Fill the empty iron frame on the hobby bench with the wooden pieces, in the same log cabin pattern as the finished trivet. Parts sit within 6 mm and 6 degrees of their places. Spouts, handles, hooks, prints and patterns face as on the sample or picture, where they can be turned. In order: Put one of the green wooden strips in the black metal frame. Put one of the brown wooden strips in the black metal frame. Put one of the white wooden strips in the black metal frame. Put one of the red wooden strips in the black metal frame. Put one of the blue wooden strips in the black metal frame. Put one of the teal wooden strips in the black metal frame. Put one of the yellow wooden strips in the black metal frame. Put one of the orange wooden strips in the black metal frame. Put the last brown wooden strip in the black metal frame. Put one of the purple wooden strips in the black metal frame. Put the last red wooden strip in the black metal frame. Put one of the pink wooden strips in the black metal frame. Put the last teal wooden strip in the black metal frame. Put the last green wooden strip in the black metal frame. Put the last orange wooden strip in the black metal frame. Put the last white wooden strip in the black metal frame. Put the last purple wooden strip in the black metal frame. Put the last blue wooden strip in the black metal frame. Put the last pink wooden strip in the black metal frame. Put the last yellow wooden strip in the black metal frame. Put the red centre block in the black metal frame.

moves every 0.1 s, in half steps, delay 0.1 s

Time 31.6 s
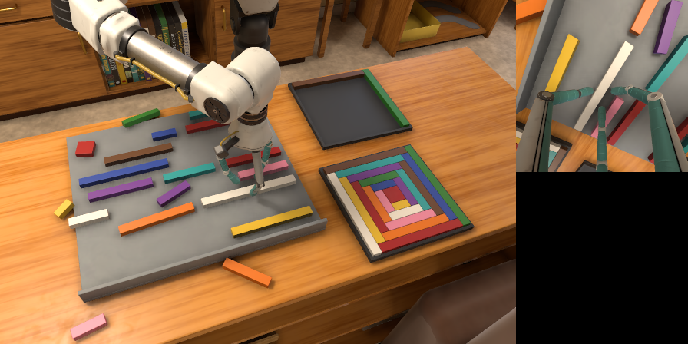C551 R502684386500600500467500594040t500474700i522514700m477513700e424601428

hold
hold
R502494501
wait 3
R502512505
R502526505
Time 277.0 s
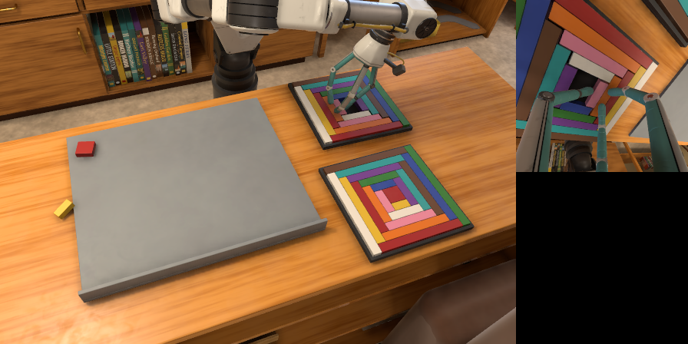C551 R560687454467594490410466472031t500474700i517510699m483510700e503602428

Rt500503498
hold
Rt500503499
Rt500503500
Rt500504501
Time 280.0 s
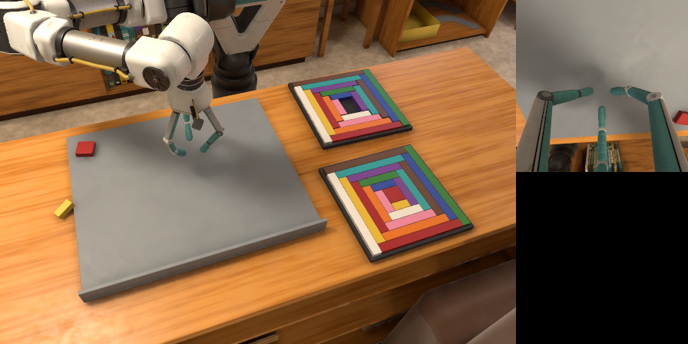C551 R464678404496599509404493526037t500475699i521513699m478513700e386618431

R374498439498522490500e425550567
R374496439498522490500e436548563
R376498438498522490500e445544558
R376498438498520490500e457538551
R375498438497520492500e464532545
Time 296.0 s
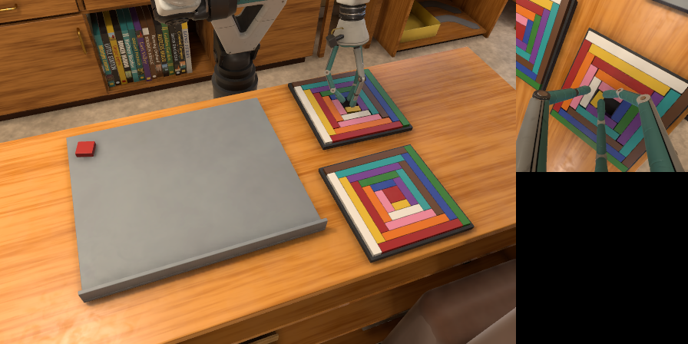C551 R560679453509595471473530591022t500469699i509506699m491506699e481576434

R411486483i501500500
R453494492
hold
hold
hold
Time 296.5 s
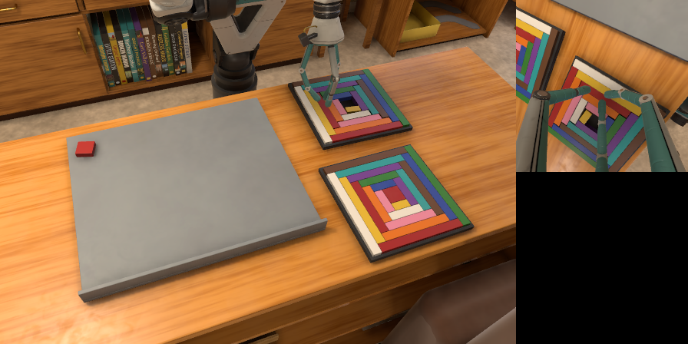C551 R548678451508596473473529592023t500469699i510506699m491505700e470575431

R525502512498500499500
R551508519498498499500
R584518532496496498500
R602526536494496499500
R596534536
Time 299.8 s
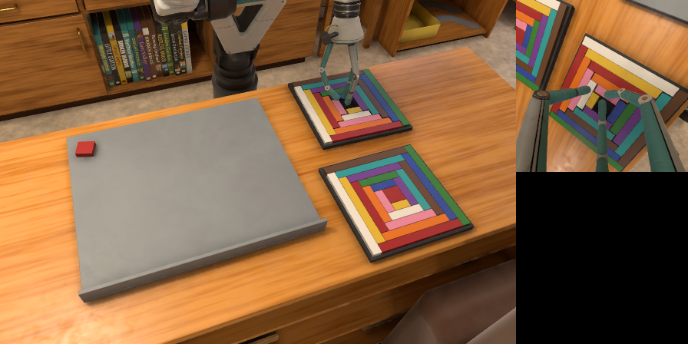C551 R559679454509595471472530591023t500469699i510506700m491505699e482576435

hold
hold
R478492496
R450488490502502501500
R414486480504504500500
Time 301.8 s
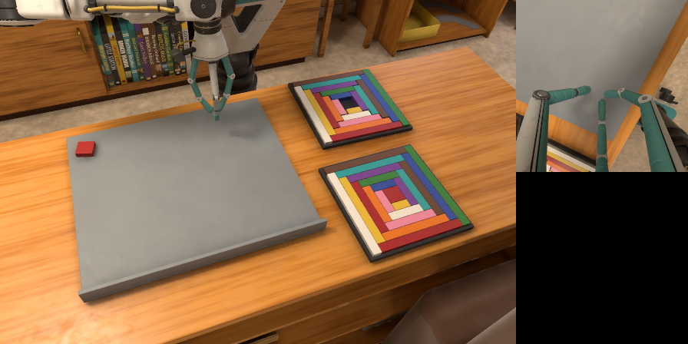C551 R475677435504599487483513598023t500469699i510505700m491505699e384610435

R368496470507506503500
R368498472507508503500
R368498470507508503500
R368498470506506505500
R368498472506506505500
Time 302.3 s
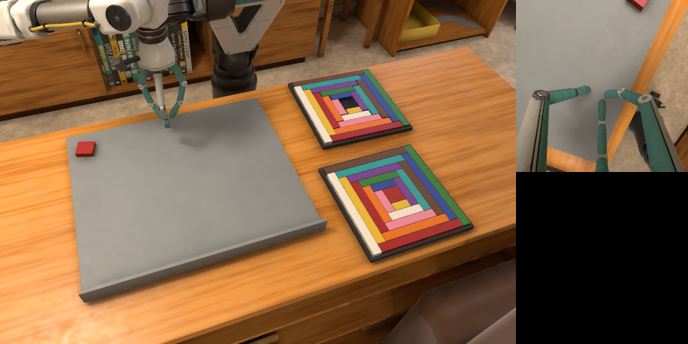C551 R446677428502600492487508599023t500469699i510505700m491505699e364633456

R369498473507506503500
R372500472507506503500
R376502473505504503500e473542582
R377506472505504503500
R376510473505504503500
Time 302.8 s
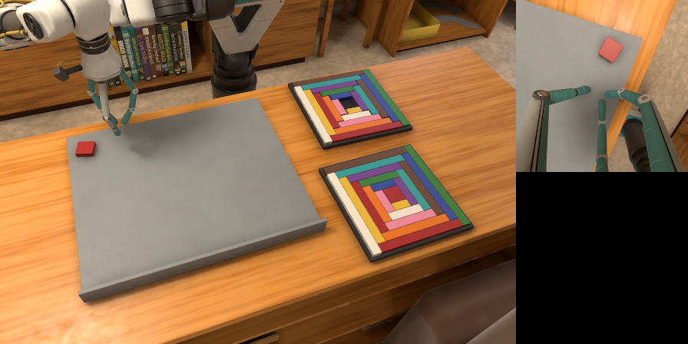C551 R417678422501600498491502600023t500469699i510505700m491505699e357645474

R396522478
R426534483503504503500
R459530492
hold
hold
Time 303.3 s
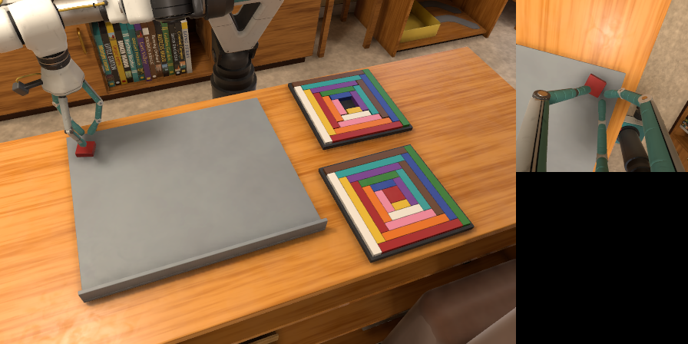C551 R404683419500600500493500600023t500469699i510505700m491505699e355648483

hold
hold
Re496472518
hold
hold
Rt500493500i504502499m495503500
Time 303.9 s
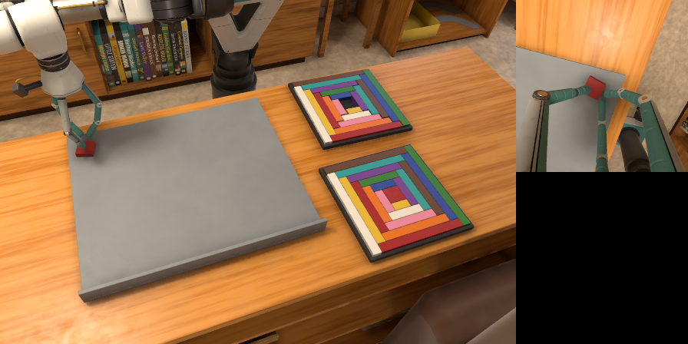C551 R404684419500600500493500600023t500469699i510505700m491505699e355645485

Rt500491501
Rt500491501i504503500m495503500
Rt500492500
R501498503t500494499
Rt500494499
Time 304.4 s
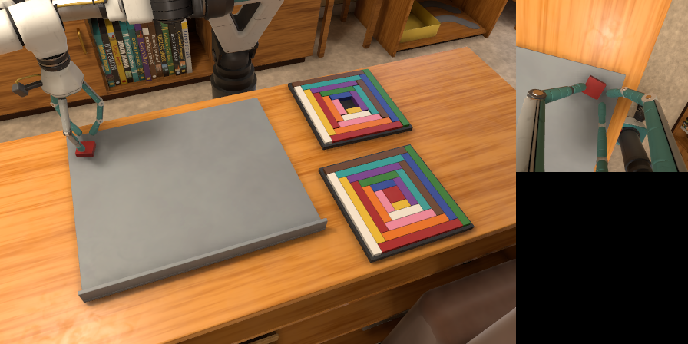C551 R404683419500600500493500600039t500456700i514508699m485509699e355645485

Rt500496500i501500500
hold
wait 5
R502494501
hold
hold
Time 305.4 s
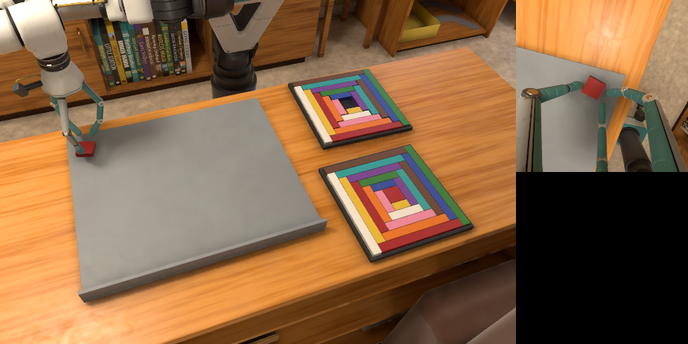C551 R404683419500600500493500600043t500451700i515509699m485509699e355644485

hold
R501512503
R499526502e497490521
R499530502e495488524
R501522503e498484519
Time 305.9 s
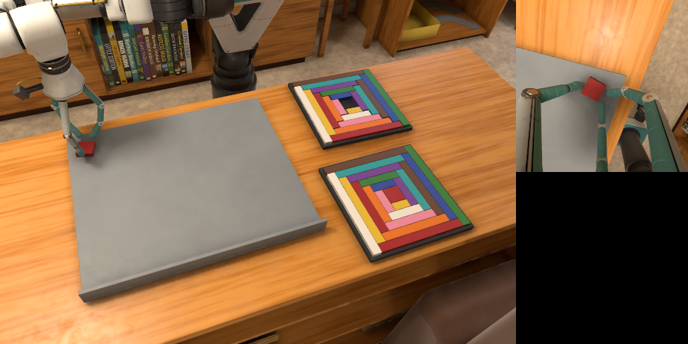C551 R404687419500600500493500600043t500451700i515509699m485509699e354643487

hold
hold
hold
hold
R501500503
Re499490506
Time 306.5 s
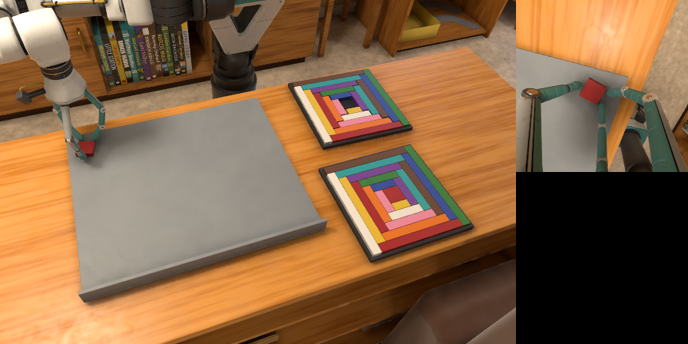C551 R404688419500600500493500600043t500451700i515509699m485509699e354642488

hold
R502498501
R502498501
hold
hold
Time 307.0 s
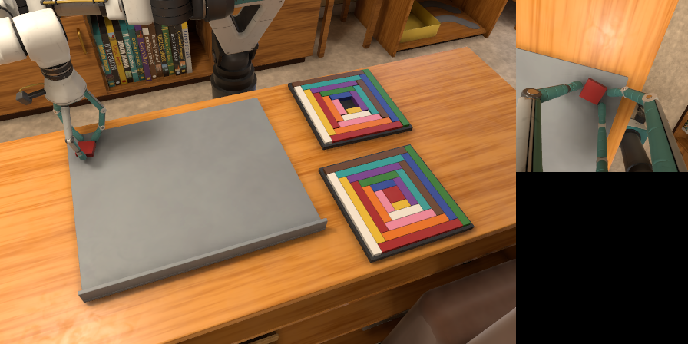C551 R404689418500600500493500600043t500451700i515509699m485509699e354641488

R501498503t500508500
hold
Rt500508500
Rt500507500
Rt500508499
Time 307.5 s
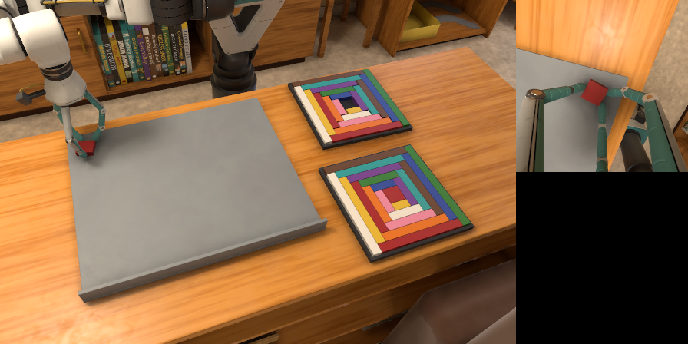C551 R404689418500600500493500600038t500460700i515510699m485510699e354641488

Rm499499500
Rm499497500
Ri499496500m499495501
Ri499495500m499493501
Ri499493500m500493500
Ri500493499m501493499
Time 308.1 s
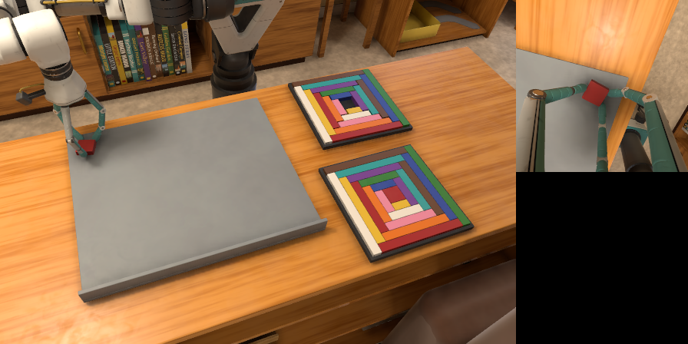C551 R404689418500600500493500600038t500461699i515509700m484509701e354641488

hold
hold
R505472503e500490496
R516446508500498500500e501476487
R552434517e504472469
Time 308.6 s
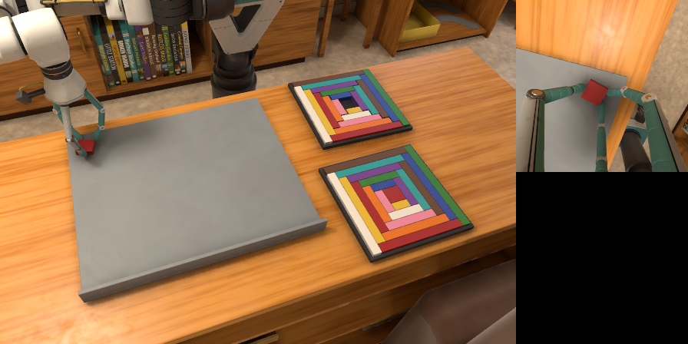C551 R404686419500600500493500600037t500459699i515508700m484508700e354639487

R589442528500496500500e507482446
R619460533500496500500
R633474537500494500500
R636484539500494500500
R637492541501494498500
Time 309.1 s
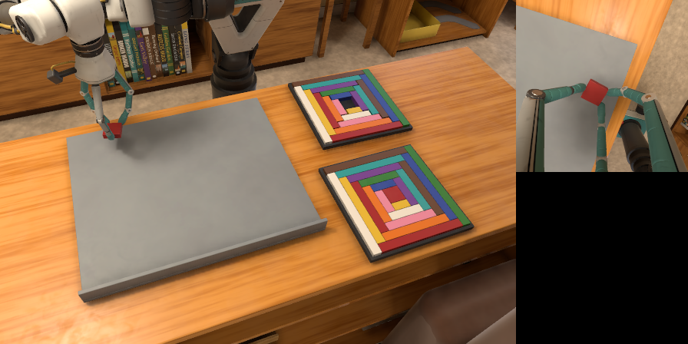C551 R429677425499600499489501599037t500459699i515508700m484508700e358637470

R637496541501494498500
R637498541e562496370
R637498541501494498500
R637496541
R637496541500494500500
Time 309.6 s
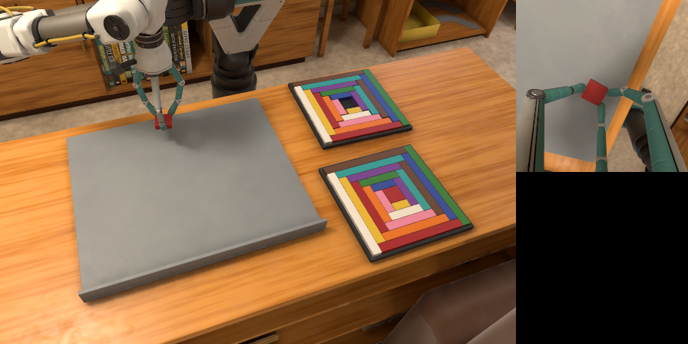C551 R458677433500600499485500599037t500459699i515508700m484508700e373636441

R637496541500494500500
R637498541501494498500e637478385
R636498543501494498500e634458405
R637498541501494498500e638452421
R637496541501494498500e644454432
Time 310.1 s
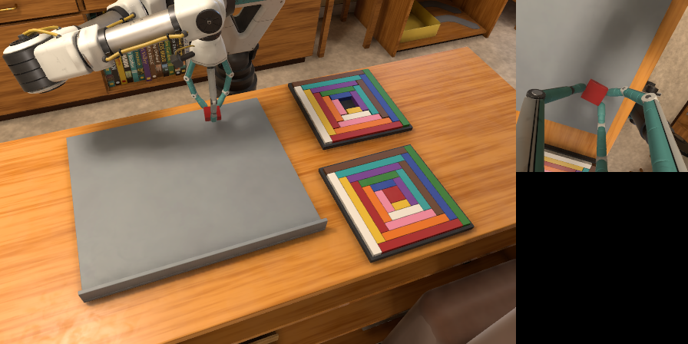C551 R484677440499600500481500598037t500459699i515508700m484508700e404628415

R637498541501494498500
R635498541501494498500
R635498541501494498500
R637498541501494498500
R637498541498494499500
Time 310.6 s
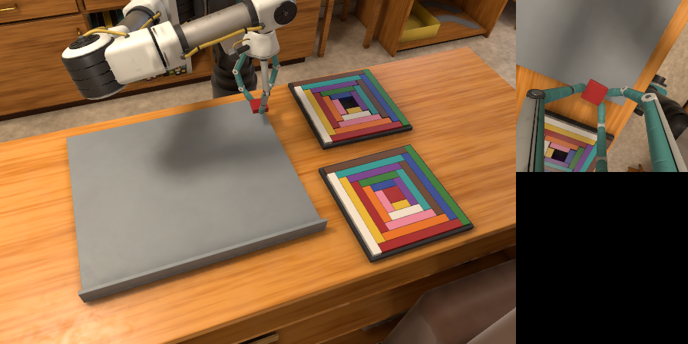C551 R512677448499600500477499597037t500459699i515508700m484508700e438622405

R637498541498494499500
R635498541499494497500
R635498541501494498500
R635500541
R635502541499496497500
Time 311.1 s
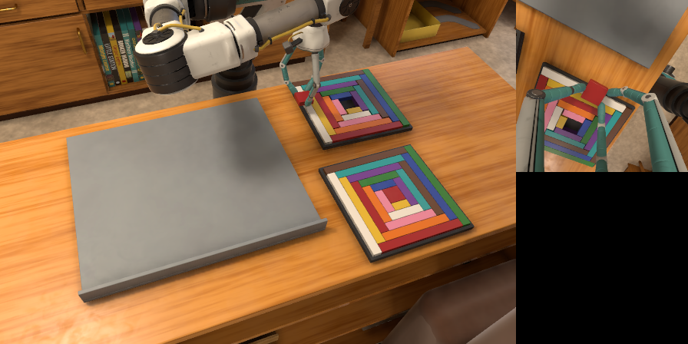C551 R541677456499600500473499596037t500459699i515508700m484508700e470618407

R635506541499496497500
R629510540499494497500
R606524533
R575532524
R540528514
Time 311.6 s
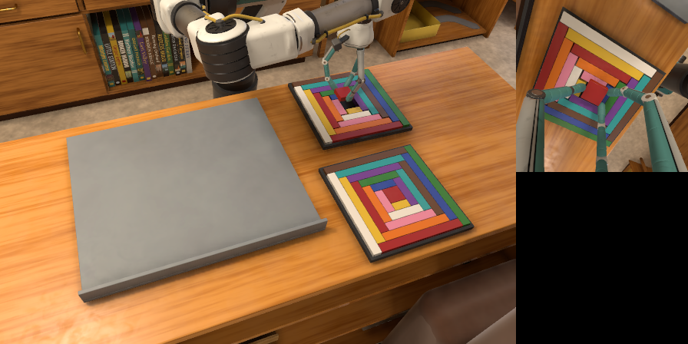C551 R565681463499600500470500595037t500459699i515508700m484508700e492618415

hold
hold
hold
hold
hold
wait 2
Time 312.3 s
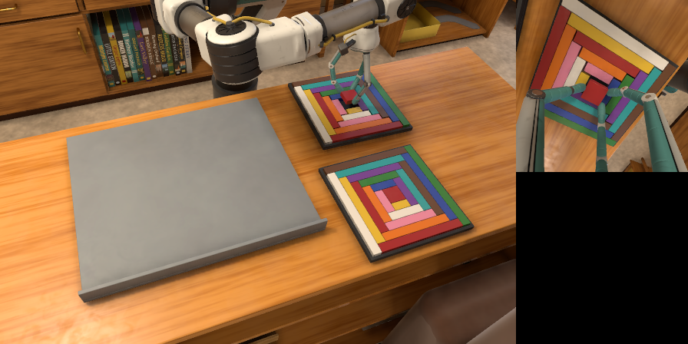C551 R567683464500600500470500595037t500459699i515508700m484508700e494619415

R499500502
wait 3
R499506502501500498500
R500514500502500496500
R500516500
R500514500
R501508503
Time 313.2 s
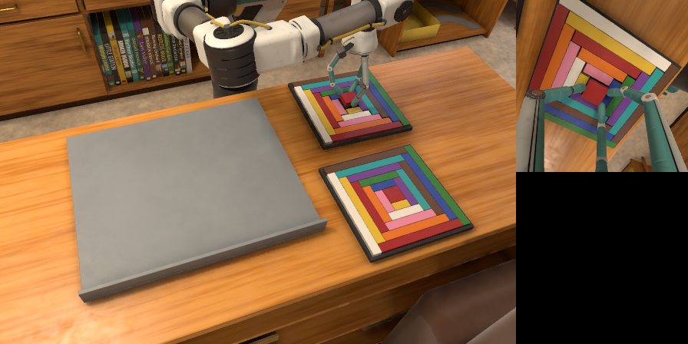C551 R567685464502600501470500595037t500459699i515508700m484508700e492621414

R501506503
hold
hold
hold
Rt500497500i505503500m497502500
Rt500495500i504502500m496503500
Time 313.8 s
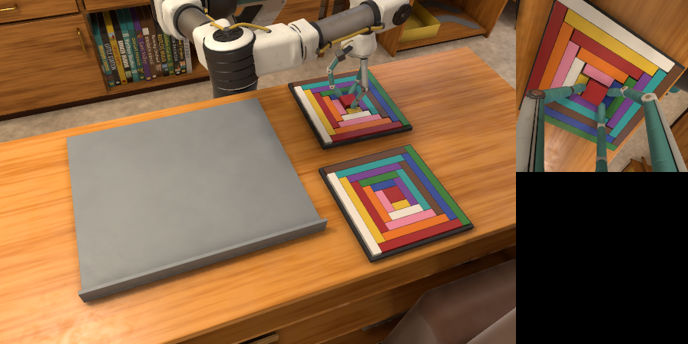C551 R567686464502600501470500595039t500458699i516508700m484508700e492622414

Rt500494500i504502500m495503500
Rt500498500i504502500m497501500
Rt500502500m501499500
Rt500503500i500501500
Ri498499500m502499500
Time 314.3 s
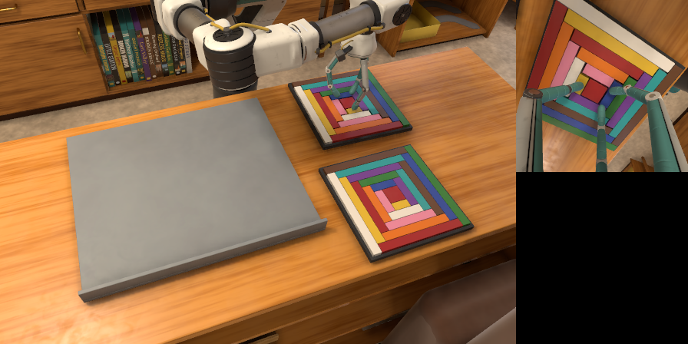C551 R567686464502600501470500595046t500456700i521511700m481509700e492622414

Rt500501500
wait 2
R497472501t500506500i513509500m486510499
R490442498t500501500i518512500m481512499
R471412487t500493500i520512500m479513499
R448400474t500489500i514508500m486508500
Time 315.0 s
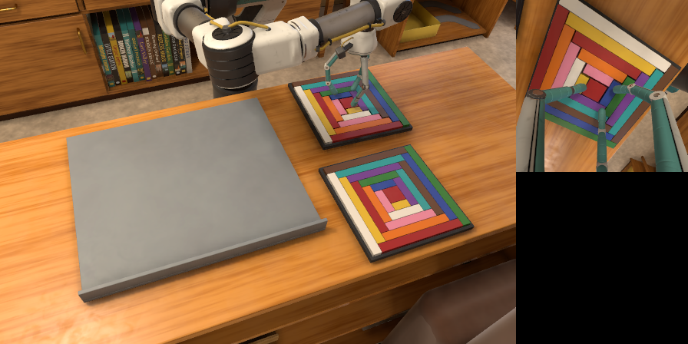C551 R566681463502600501470500595067t500459700i534520700m466519700e490618414

R424404458499500502500t500492500
R407416448e397450479
R395434441e375448480
R388446437e364464479
R383460435499500502500e365484482
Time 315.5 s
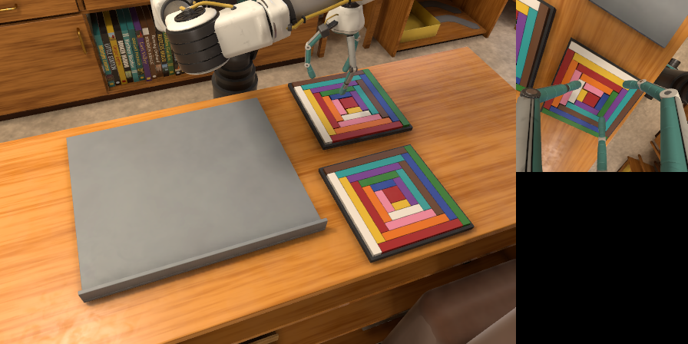C551 R549664453502600500470500595089t500449700i544526700m456525700e469608410

R381472434498500504500e360480493
R381478434e356490497
R384484437e364500503
R398490444
R418494453e405510509
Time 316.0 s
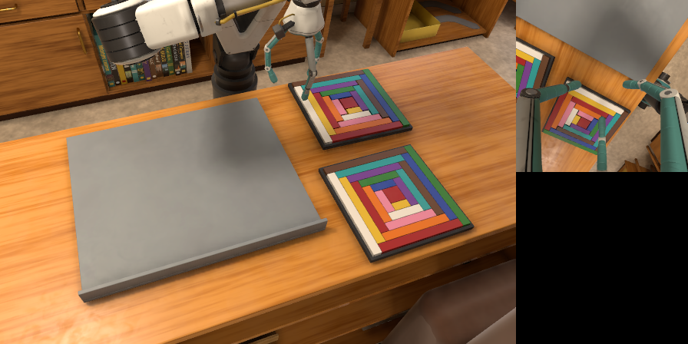C551 R524658439501600500470501595089t500449700i544526700m456525700e440607409

R451496473e437504508
R476496489
hold
R502496501499500502500
hold
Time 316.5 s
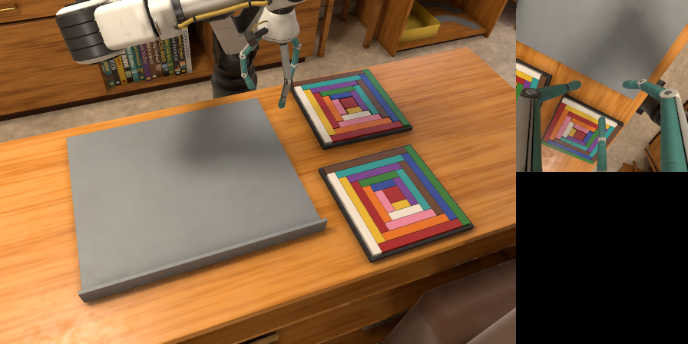C551 R515658434501600500470500595089t500449700i544526700m456525700e432606410

R501498503
hold
hold
hold
hold
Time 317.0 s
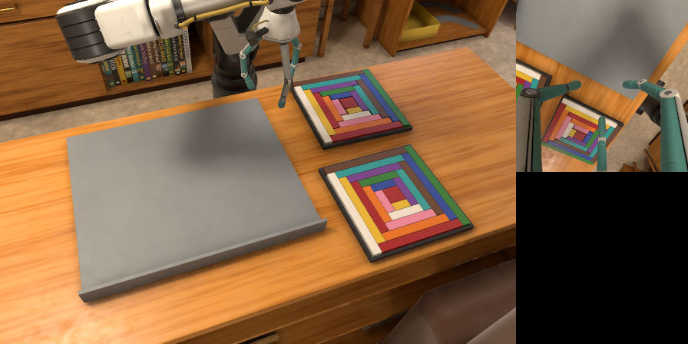C551 R515658434500600500470500595089t500449700i544526700m456525700e432606410

hold
hold
hold
hold
hold
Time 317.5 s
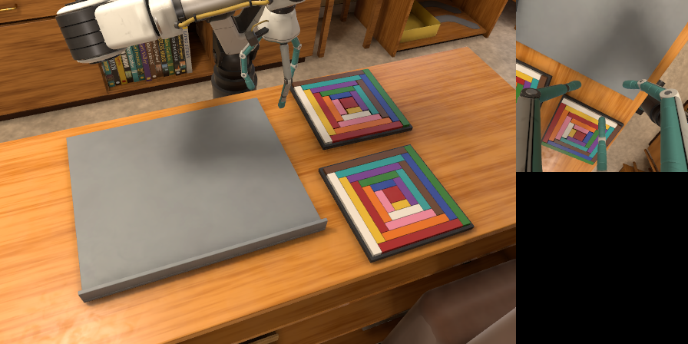C551 R515658434500600500470500595089t500449700i544526700m456525700e432606410

done
